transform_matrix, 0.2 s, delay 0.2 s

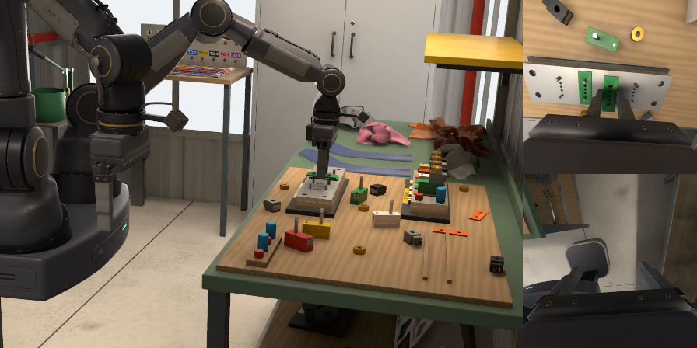R 296 -315 204, 0 0 -100, -8 -100 0, 110. L 561 422 85, -1 0 -100, -9 -100 0, 25. Base. Camera 626 -1330 562, -12 96 -27, 99 13 4
right matrix: 0.996 -0.084 0.001 0.296 -0.084 -0.996 0.003 -0.315 0.001 -0.003 -1.000 0.204; gripper: 0.110
left matrix: 0.996 -0.088 -0.007 0.561 -0.088 -0.996 0.001 0.422 -0.007 0.000 -1.000 0.085; gripper: 0.025
base: 0.000 0.000 0.000

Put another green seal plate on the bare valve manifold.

right matrix: 0.996 -0.084 0.001 0.296 -0.084 -0.996 0.004 -0.315 0.001 -0.004 -1.000 0.204
left matrix: 0.996 -0.088 -0.006 0.561 -0.088 -0.996 0.001 0.421 -0.007 0.000 -1.000 0.079; gripper: 0.021
